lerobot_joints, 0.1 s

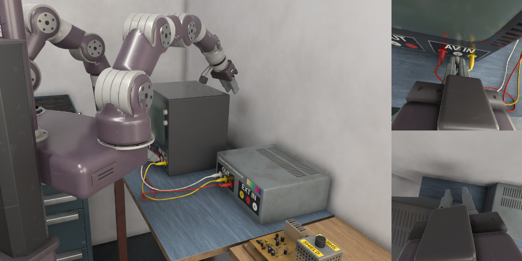R joints -6 41 35 34 -24 37 38, 724 -174 307, 59 -18 -78, -29 -96 0, 27. L joints -12 30 75 69 -27 -42 4, 472 30 58, 58 -44 -68, -60 -80 1, 11. Torso joints 791. Base. Camera -514 -676 585, 83 44 -33, 48 -88 3
{"right_j1.pos": -5.9, "right_j2.pos": 40.6, "right_j3.pos": 35.2, "right_j4.pos": 33.7, "right_j5.pos": -24.0, "right_j6.pos": 36.8, "right_j7.pos": 38.1, "right_grip.pos": 29, "left_j1.pos": -12.4, "left_j2.pos": 30.4, "left_j3.pos": 74.5, "left_j4.pos": 69.3, "left_j5.pos": -26.9, "left_j6.pos": -41.7, "left_j7.pos": 3.9, "left_grip.pos": 12, "t1.pos": 791.5, "forward.pos": 0.0, "left.pos": 0.0, "turn_left.pos": 0.0}

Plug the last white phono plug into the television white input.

{"right_j1.pos": -6.2, "right_j2.pos": 39.5, "right_j3.pos": 36.1, "right_j4.pos": 34.3, "right_j5.pos": -24.5, "right_j6.pos": 36.4, "right_j7.pos": 38.8, "right_grip.pos": 29, "left_j1.pos": -12.9, "left_j2.pos": 31.1, "left_j3.pos": 73.7, "left_j4.pos": 68.5, "left_j5.pos": -27.0, "left_j6.pos": -41.1, "left_j7.pos": 4.5, "left_grip.pos": 0, "t1.pos": 791.4, "forward.pos": 0.0, "left.pos": -0.1, "turn_left.pos": 0.0}
